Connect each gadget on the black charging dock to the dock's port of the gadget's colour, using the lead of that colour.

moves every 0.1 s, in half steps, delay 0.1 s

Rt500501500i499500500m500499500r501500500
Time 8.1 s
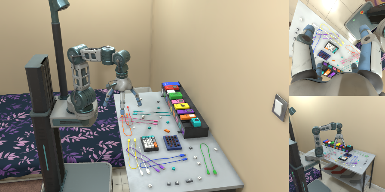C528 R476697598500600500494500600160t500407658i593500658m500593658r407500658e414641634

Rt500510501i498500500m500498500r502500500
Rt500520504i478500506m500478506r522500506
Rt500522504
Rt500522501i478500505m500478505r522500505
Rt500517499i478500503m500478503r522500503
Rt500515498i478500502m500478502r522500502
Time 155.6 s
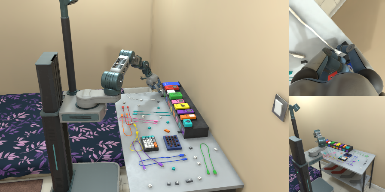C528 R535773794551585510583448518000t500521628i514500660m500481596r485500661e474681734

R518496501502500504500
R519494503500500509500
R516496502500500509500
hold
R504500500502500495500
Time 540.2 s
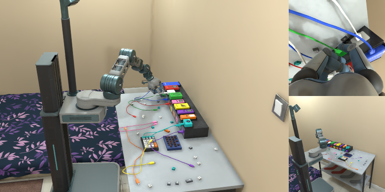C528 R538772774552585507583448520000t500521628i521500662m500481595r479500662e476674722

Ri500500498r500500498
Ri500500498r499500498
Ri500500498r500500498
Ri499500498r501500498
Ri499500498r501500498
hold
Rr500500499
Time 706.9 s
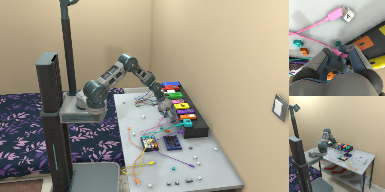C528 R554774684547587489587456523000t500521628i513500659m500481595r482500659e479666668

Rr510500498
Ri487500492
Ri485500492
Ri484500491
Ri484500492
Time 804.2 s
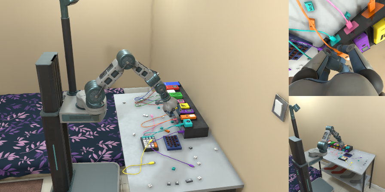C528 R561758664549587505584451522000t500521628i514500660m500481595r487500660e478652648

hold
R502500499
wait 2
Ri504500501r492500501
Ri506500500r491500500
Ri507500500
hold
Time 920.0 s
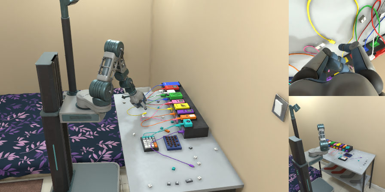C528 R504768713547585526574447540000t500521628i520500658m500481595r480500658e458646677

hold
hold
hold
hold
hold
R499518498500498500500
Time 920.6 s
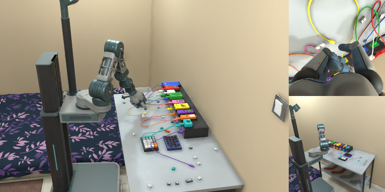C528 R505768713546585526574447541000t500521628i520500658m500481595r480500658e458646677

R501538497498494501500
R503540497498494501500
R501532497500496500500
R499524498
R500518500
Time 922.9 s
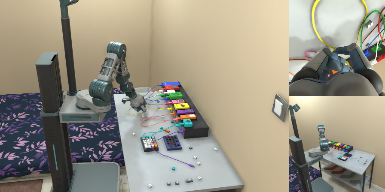C528 R505774713545585527573447544000t500521628i507500653m500481595r493500653e462650681

hold
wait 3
R497482499
R496466500500502500500
R492466501500512500500
R489476505500524500500
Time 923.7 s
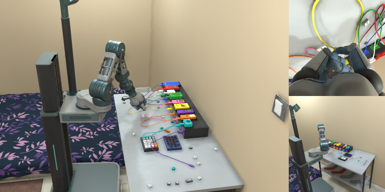C528 R504769713546585526574447542000t500521628i507500653m500481595r493500653e459647678

R487480506500532500500
R484480503500534500500
R482482504500536500500
R482484504500536500500
R482488504500536500500
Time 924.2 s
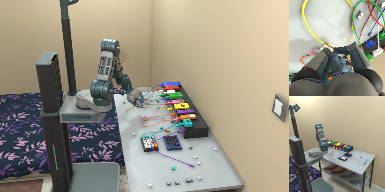C528 R500764713552585511583447517000t500521628i507500653m500481595r493500653e451645680

R483492501500536500500
R483498501500536500500
R484502498497536499500e496506535
R485508496497536499500e502506543
R488512497500536500500e506506541
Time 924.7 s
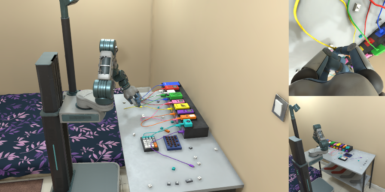C528 R495764713553585493584447489000t500521628i507500653m500481595r493500653e448647687

R489514496500536500500e507510539
R494516492500534500500e508512532
R505520487500524500500
R516522482500512500500
R524520480
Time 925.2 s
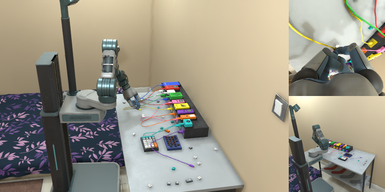C528 R495769709549585480578447468000t500521628i507500653m500481595r493500653e451650695

R523514483
R513508490500500500500
R505502496
hold
hold
hold
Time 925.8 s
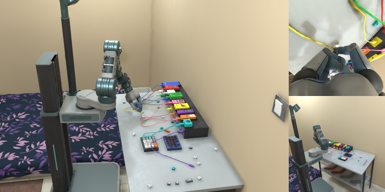C528 R499771707549585480578447468000t500521628i507500653m500481595r493500653e453652695

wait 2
R509492496
R519488494
R516498493
R509512496
R504520498500498500500
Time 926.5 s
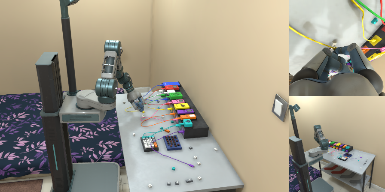C528 R501771706549585480578447468000t500521628i507500653m500481595r493500653e455652694

R500520500
R500520500
R500518500
R500512500
hold
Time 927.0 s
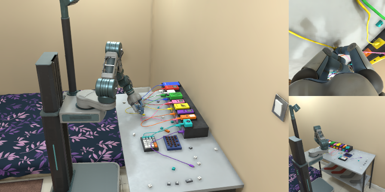C528 R502775706549585480579447468000t500521628i507500652m500481595r493500653e456655698

Ri483500488
hold
hold
Ri513500505r487500505
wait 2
Rr492500503
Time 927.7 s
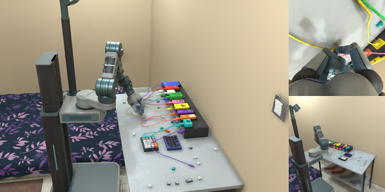C528 R502775706549585480579447468000t500521628i516500656m500481595r484500656e456655698

Rr497500501
hold
hold
hold
hold
R499500498500486500500
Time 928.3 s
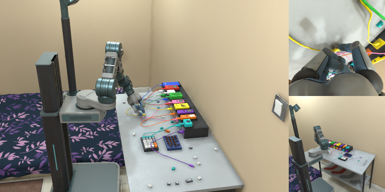C528 R502775706549585480579447468000t500521628i520500657m500481595r480500658e456655698

R500500496500472500500
R499498494500466500500
R499498494500466500500
R500500496500466500500
R502502495500466500500
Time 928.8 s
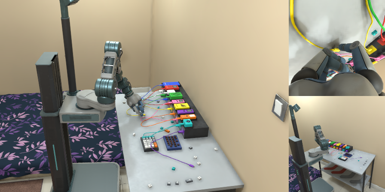C528 R502775705553585495584447492000t500521628i520500657m500481595r480500658e455653694

R502500495501468502500
R499500494501470502500e506492473
R500500496500480500500
hold
hold
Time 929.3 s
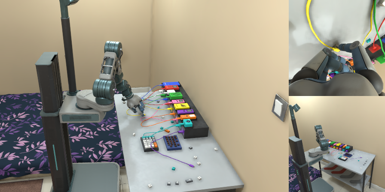C528 R502775704552585506584447510000t500521628i520500657m500481595r480500658e456651690

hold
R499500498
R499500498
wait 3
Ri485500495r515500494
Ri481500491r519500491
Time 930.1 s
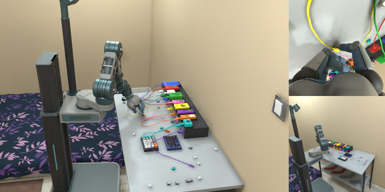C528 R502775704552585506584447510000t500521628i520500657m500481595r480500658e456651690

Ri482500490r518500490
Ri483500489r517500489
Ri483500488r517500488
hold
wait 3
R501482497e492490473
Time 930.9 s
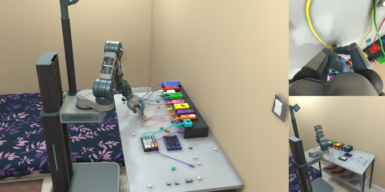C528 R502775704552585506584447510000t500521628i508500652m500481595r493500652e456651690

R500464496500498500500e486476449
R501456487500490500500e486468436
R502460479500478500500e489470428
R505462472500470500500e493468422
R504468461500468500500e493472417
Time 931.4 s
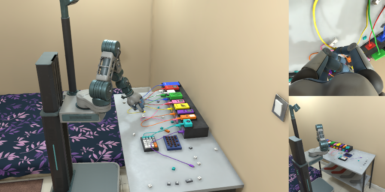C528 R502766701551585512583447519000t500521628i508500652m500481595r493500652e452644673

R504482446500468500500e496482418
R503498429500470500500e502490422
R502510427500470500500e509498428
R501516440500470500500e516506438
R497524479500468500500e524518465
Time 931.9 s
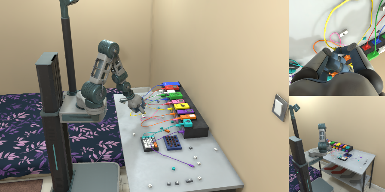C528 R503765686546585525574447541000t500521628i508500652m500481595r493500652e454642654

R494530520500470500500e524526496
R494526545500480500500e513526518
R496516550501490502500e499518522
R497506543
R498506534
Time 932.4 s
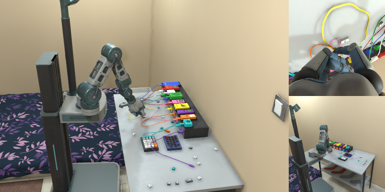C528 R501770691541585534566447554000t500521628i508500652m500481595r493500652e456646655

R500502520
hold
hold
R500500500
hold
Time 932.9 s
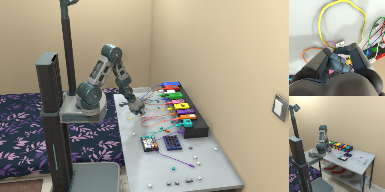C528 R501771696541585534566447554000t500521628i508500652m500481595r493500652e456647658

hold
R502490510
R504484518499502498500
R506492517
R504504509
R503512503
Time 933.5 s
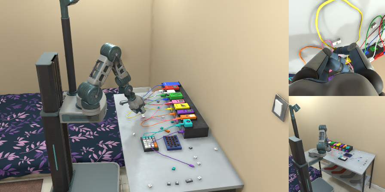C528 R502769699541585533566447554000t500521628i508500652m500481595r493500652e455647659

R503516501
R500520500
R500520500
R500518500
R500514500
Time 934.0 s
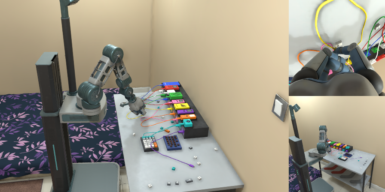C528 R502774699541585533566447554000t500521628i508500652m500481595r493500652e459650663

R500508500
hold
hold
Ri504500501r495500501
R500500500i508500500r492500500
Ri509500500r491500500
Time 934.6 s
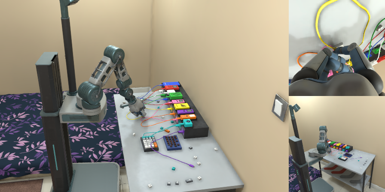C528 R502775699542585533566447554000t500521628i508500652m500481595r492500652e459651663

Ri513500504r488500504
Ri508500505r492500505
Ri504500504r496500504
hold
Ri500500501r500500501
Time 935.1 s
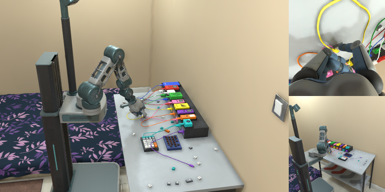C528 R502775699542585533566447554000t500521628i520500657m500481595r480500656e459651663

Ri500500501r500500501
hold
hold
hold
hold
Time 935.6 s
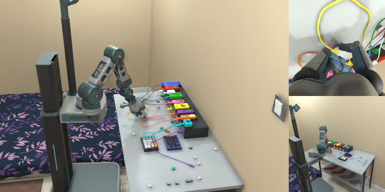C528 R502775699542585533566447554000t500521628i520500658m500481595r480500658e459651663

R497500503
R494500507
hold
hold
hold
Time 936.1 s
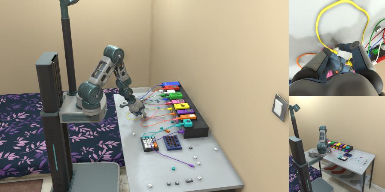C528 R502775700542585533566447554000t500521628i520500658m500481595r480500658e459651664

Ri497500500r503500500
hold
Ri498500500r502500500
hold
hold
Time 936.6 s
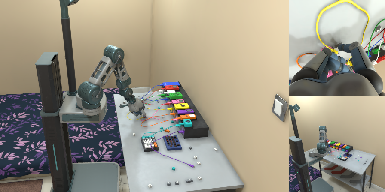C528 R502775700542585533566447554000t500521628i518500658m500481595r482500658e459651664

hold
hold
hold
hold
R505496496
R507492492
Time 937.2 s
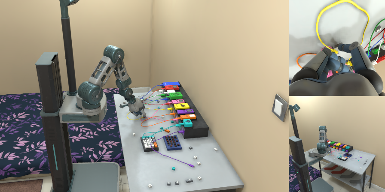C528 R502775700541585533566447554000t500521628i518500658m500481595r482500658e459651664

R508492490
R507494490
R504496494
hold
hold
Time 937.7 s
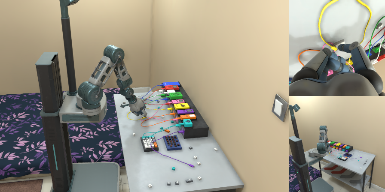C528 R503774698541585533566447554000t500521628i518500658m500481595r482500658e459650661

hold
Ri502500500r498500500
hold
hold
hold
hold
hold
hold
hold
hold
Ri502500500r498500500
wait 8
R502500504497480503500
R503500507494460507500
